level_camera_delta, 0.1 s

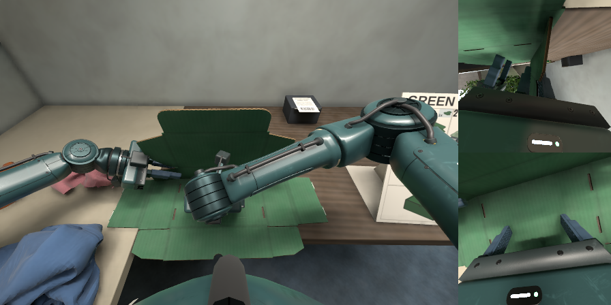R -32 423 280, -1 86 51, 100 0 1, 100. L -141 382 351, 88 43 19, -4 -34 94, 16. Base. Head 0 42. Camera 442, 0 67 74, 100 0 0

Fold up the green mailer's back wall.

R501513501498501500501 L503511479516500502515 B500500500 E501500
